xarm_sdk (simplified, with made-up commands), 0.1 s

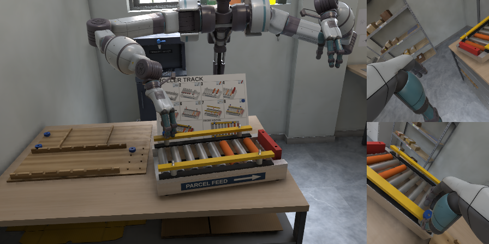R 742 -318 987, 4 3 -100, 96 29 5, 36, tips 21 29 153, 33 85 154, 9 86 154. L 524 379 1180, 0 0 -100, -100 0 0, 119, tips 21 14 152, 30 -130 154, 6 -130 154. Base. Camera 1812 -272 1512, -91 1 -42, 4 100 -5
right.set_servo_cartesian([742.2, -318.4, 987.0, 177.4, -1.0, 106.8])
right.set_gripper_position(257)
right.move_thumb(21.0, 28.9, 153.3)
right.move_index(33.4, 84.9, 154.0)
right.move_middle(8.9, 85.6, 154.1)
left.set_servo_cartesian([524.4, 379.3, 1179.6, -180.0, -0.1, -90.0])
left.set_gripper_position(850)
left.move_thumb(21.4, 13.7, 151.9)
left.move_index(29.9, -129.6, 153.6)
left.move_middle(5.8, -130.1, 154.5)
base.move(0.0, 0.0, 0.0)

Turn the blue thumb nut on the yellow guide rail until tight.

right.set_servo_cartesian([739.3, -324.9, 986.4, 177.3, -1.3, 106.8])
right.set_gripper_position(235)
right.move_thumb(23.0, 31.9, 153.3)
right.move_index(33.4, 86.0, 155.0)
left.set_servo_cartesian([524.5, 378.2, 1179.6, -180.0, 0.0, -90.0])
left.move_thumb(21.3, 13.5, 151.9)
left.move_index(30.0, -129.6, 153.6)
